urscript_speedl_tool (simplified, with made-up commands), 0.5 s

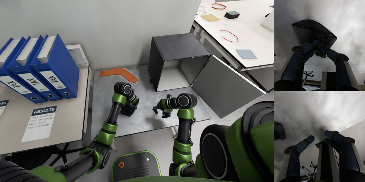R 153 673 289, -8 100 3, 95 8 -31, 26, tips 0 -22 146, 12 21 147, -12 21 147. L -55 725 355, -20 98 3, 97 20 -16, 0, tips 0 7 144, 12 -6 147, -12 -7 146. Base. Head -10 55. Camera 1595, 0 82 57, 100 0 0

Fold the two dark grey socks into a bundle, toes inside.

right: speedl(in_tool([0.000, 0.000, 0.000, 0.00, 0.00, 0.00]), a=5)
right: rq_move(192)
right: set_thumb([0.000, -0.008, -0.001])
right: set_index([0.000, 0.007, -0.001])
right: set_middle([0.000, 0.008, 0.000])
left: speedl(in_tool([-0.001, 0.004, 0.001, 0.00, 0.00, 0.00]), a=5)
left: rq_move(255)
left: set_thumb([0.000, 0.000, 0.000])
left: set_index([0.000, 0.000, 0.000])
left: set_middle([0.000, -0.001, 0.003])
set_base([0.000, 0.000, 0.000])
set_head([0.00, 0.00])
